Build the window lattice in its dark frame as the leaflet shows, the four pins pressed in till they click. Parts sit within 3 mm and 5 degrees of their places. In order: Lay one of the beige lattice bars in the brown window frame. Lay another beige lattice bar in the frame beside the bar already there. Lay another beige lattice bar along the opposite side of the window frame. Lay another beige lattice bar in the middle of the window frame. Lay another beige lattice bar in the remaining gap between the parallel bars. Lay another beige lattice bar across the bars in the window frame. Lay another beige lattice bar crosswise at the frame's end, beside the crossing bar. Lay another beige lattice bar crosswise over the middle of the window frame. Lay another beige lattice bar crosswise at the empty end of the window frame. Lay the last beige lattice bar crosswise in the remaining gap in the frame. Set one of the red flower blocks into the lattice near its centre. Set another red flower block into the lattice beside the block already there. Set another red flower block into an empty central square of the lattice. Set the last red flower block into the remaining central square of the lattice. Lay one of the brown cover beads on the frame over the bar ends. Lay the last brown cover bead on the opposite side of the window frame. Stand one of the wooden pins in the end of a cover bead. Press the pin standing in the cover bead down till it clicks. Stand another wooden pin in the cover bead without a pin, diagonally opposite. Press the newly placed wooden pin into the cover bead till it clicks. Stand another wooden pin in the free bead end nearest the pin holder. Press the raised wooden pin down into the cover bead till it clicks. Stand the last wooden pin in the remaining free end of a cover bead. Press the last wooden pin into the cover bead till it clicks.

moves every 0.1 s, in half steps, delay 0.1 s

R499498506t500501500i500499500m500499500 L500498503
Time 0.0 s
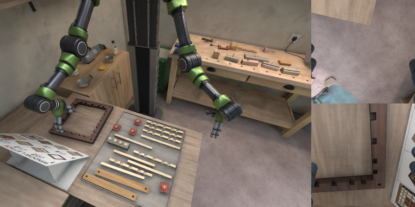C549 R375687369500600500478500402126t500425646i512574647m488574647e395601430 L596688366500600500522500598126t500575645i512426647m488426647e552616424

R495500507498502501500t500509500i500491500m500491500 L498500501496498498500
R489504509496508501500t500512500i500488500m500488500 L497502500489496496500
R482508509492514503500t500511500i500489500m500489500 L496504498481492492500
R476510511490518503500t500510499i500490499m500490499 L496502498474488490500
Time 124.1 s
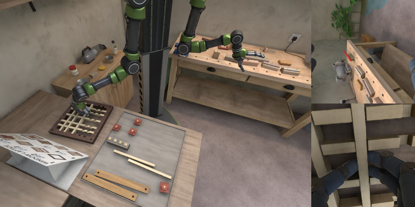C549 R382714400508600499597492479007t500487644i512511646m488511646e465635441 L677643470587542473460591512126t500575645i512426647m488426647e559635507

R501512502504500499500
R501510502
R501508502503500498500
hold
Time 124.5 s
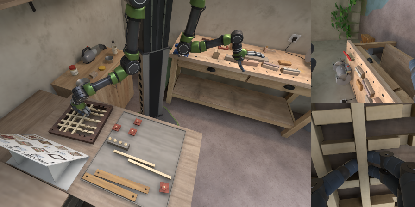C549 R382715400508600501597492479007t500487644i512511645m488511646e464634440 L677643470587542473460591512126t500575645i512426647m488426647e559635507

hold
R501506502502500499500
hold
hold
hold
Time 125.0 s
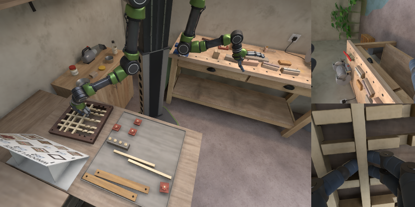C549 R382714400509600502597492479007t500487644i512511645m488511646e464634440 L677643470587542473460591512126t500575645i512426647m488426647e559635507

hold
hold
R498500501
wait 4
Rt500524488i500477488m500477488
Rt500511496i500489496m500489496
Rt500499500i500500501m500501500
Rt500498500i500502500m500502500
Rt500497500i500503500m500503500
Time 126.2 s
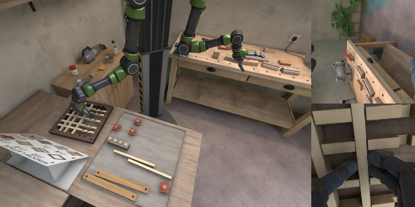C549 R382714400509600503597492479009t500486645i512512646m488512646e464634440 L677643470587542473460591512126t500575645i512426647m488426647e559635507

Ri500502499
hold
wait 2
R501496502
R501492502
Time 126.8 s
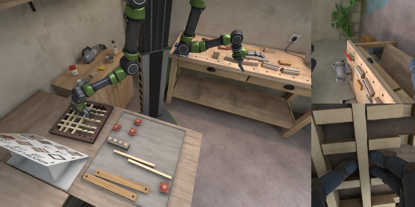C549 R382715400509600503597492479015t500483645i512515646m488515646e464634440 L677643470587542473460591512126t500575645i512426647m488426647e559635506

R501482502i500501500m500502500
R501472502t500499500
R506454498500498500500i500502501m500502500
R513438490500496500500m500502500
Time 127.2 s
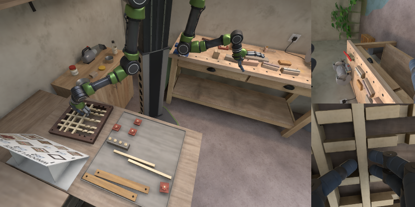C549 R382712400509600503597492479016t500483645i512516646m488516646e464635440 L677643470587542473460591512126t500575645i512426647m488426647e559635506

R535432473500488500500t500499500
R561438452499478498500i500501500
R583458435499468498500
R595478423499464498500
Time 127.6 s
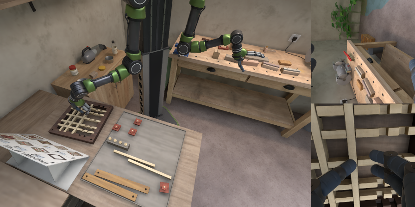C549 R387702395509600503599492485019t500482645i512517647m488518646e469635442 L677643470587542474460591512126t500575645i512426647m488426647e559635507

R601492418499462498500
R603498417499462498500
R603500417498462497500
R603500417498462497500
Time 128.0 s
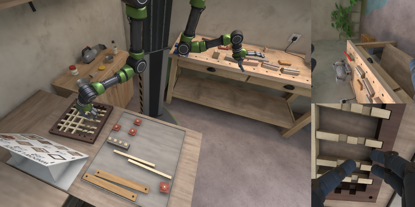C549 R404699382508600505599492507019t500481645i512518646m488518646e474636445 L677643470587542474460591512126t500575645i512426647m488426647e559635507

R603500417498462497500
R603500417498462497500
R603500417498462497500
R603500417498462497500
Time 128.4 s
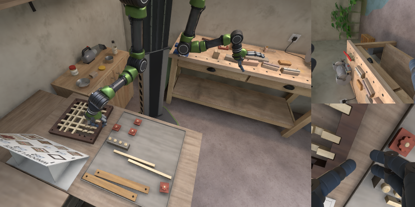C549 R422699367507600506595491530019t500481645i512518646m488518646e475636445 L677643470587542474460591512126t500575645i512426647m488426647e559635507

R603500417498462497500
R603500417498462497500
R603500417498462497500
R603500417498462497500
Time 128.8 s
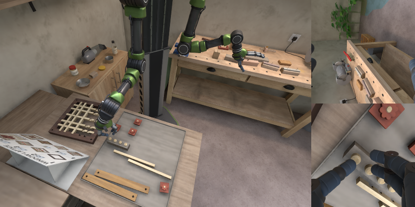C549 R440699353507599507586490551019t500481645i512518646m488518646e474635441 L677643470587542474460591512126t500575645i512426647m488426647e559635507

R602500416499462496500
R603500417499462496500
R603498417500462497500
R603498417499462498500
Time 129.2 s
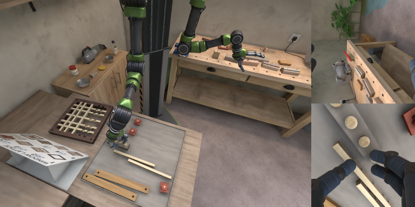C549 R458699338506599509571489569019t500481645i512518646m488518646e475634431 L677643470587542474460591512126t500575645i512426647m488426647e559635507

R603498417499462498500
R601500418499462496500
R596508422499464496500
R589522428499468496500
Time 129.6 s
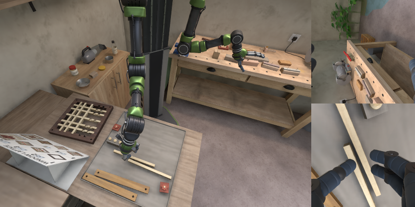C549 R476699323505599511554489584019t500481645i512518646m488518646e478631418 L677643470587542473460591512126t500575645i512426647m488426647e559635507

R572534443499474498500
R552542459499480498500
R530540477
R515532490499494498500
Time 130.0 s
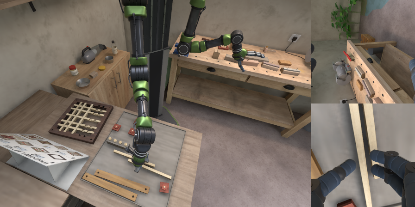C549 R490705312504599512538488592019t500481645i512518646m488518646e482625405 L677643470587542473460591512126t500575645i512426647m488426647e559635507

R506518498
hold
hold
hold
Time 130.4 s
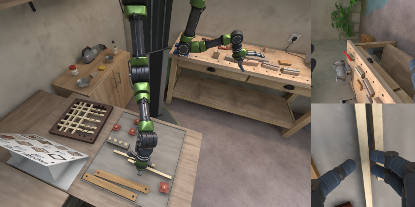C549 R492709311504599512536488593019t500481645i512518646m488518646e483623402 L677643470587542473460591512126t500575645i512426647m488426647e559635507

hold
hold
hold
R497498502
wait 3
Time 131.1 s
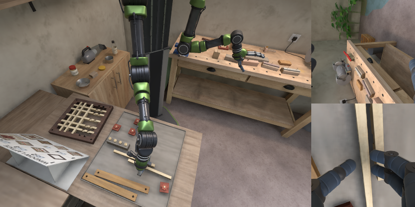C549 R492709311504599511536488593019t500481645i512518646m488518646e483623402 L677643470587542473460591512126t500575645i512426647m488426647e559635507

R500502503
R501506502
R501510502
R501512502
R500510503
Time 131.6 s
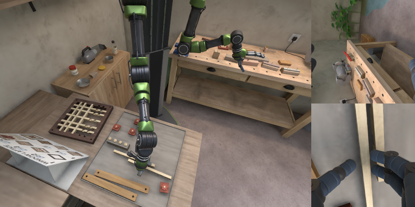C549 R492710311504599512536488593019t500481645i512518646m488518646e483623401 L677643470587542473460591512126t500575645i512426647m488426647e559635507

R498508501
R498506501
hold
R501504504
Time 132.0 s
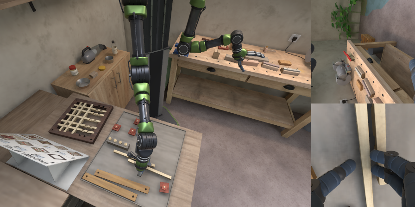C549 R492712311504599512536488593019t500481645i512518646m488518646e483623400 L677643470587542473460591512126t500575645i512426647m488426647e559635507

R502506509
R503510510
R503512510
hold
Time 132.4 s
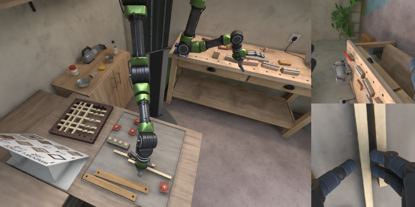C549 R492713312504599511536488593019t500481645i512517646m488518646e483623401 L677643470587542473460591512126t500575645i512426647m488426647e559635507

hold
hold
hold
Rt500504500i500496500m500496500
hold
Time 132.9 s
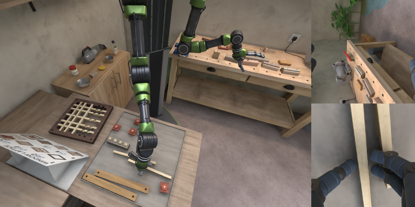C549 R492715312504599511536488593019t500481645i512517646m488518646e484623401 L677643470587542473460591512126t500575645i512426647m488426647e559635507

Rm500496500
Rt500504500i500496500m500496500
Rt500499500i500501500m500496500
Rt500501500i500499500m500499500
Rt500511495i500491496m500491496
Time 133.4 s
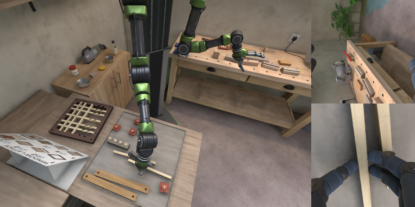C549 R492715312504599511536488593012t500485645i512514647m488514647e484623401 L677643470587542473460591512126t500575645i512426647m488426647e559635507

Rt500524488i500482492m500483492
Rt500530482i500476488m500477488
Rt500528483i500477489
R500498503t500527484m500477488
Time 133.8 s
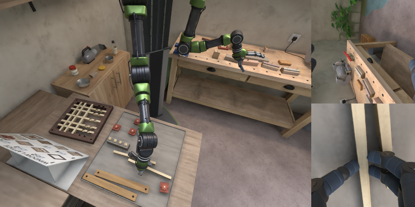C549 R492715312504599511536488593008t500488644i512513646m488512646e484623401 L677643470587542473460591512126t500575645i512426647m488426647e559635507

Rt500526485
hold
hold
R498484501
R498468504
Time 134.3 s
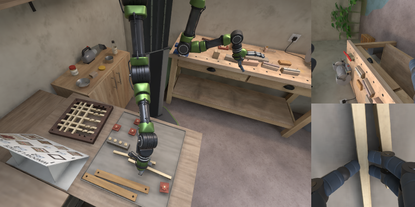C549 R492715312504599511536488593008t500488643i512513646m488512646e484623401 L677643470587542473460591512126t500575645i512426647m488426647e559635507

R492446509500502500500
R482432519500508500500
R460426539500518500500
R437432562500530500500
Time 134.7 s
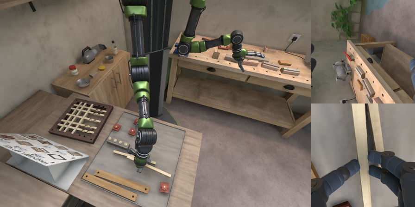C549 R490706314504599511538488592008t500488643i512513646m488512646e483626406 L677643470587542474460591512126t500575645i512426647m488426647e559635507

R417454583502538499500
R406476591502544499500
R402494595502546499500
R400500596502546499500
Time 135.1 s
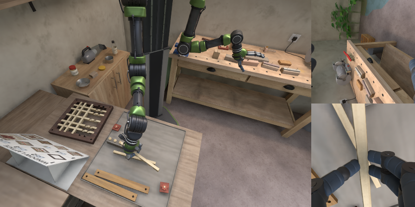C549 R476698327508599510558488581008t500488643i512513646m488512646e478631420 L677643470587542473460591512126t500575645i512426647m488426647e559635507

R400500596503546500500
R400500596501546502500
R400500596501546502500
R400500596502546499500
